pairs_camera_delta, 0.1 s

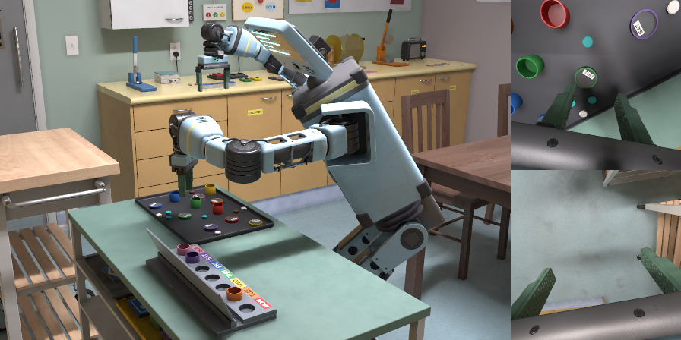R -164 -323 2298, -1 96 29, -80 17 -57, 110. L -215 62 1834, -1 96 29, -23 28 -93, 50. Base. Camera 702, 0 -96 -29

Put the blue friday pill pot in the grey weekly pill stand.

R: position x=+0 y=+0 z=+0 | L: position x=-19 y=-8 z=+52 rotation rx=-0.1 ry=-0.1 rz=+0.4
